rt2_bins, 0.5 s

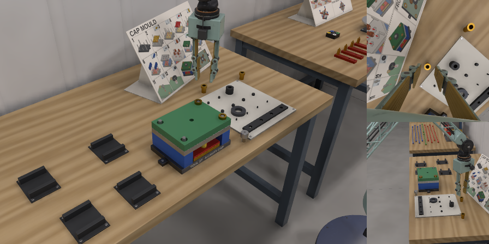R 259 -791 75, 1 2 -100, -50 87 1, 46. Camera 1166 99 780, -53 -60 -60, -75 66 0

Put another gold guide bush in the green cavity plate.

0 128 127 124 128 128 128 188
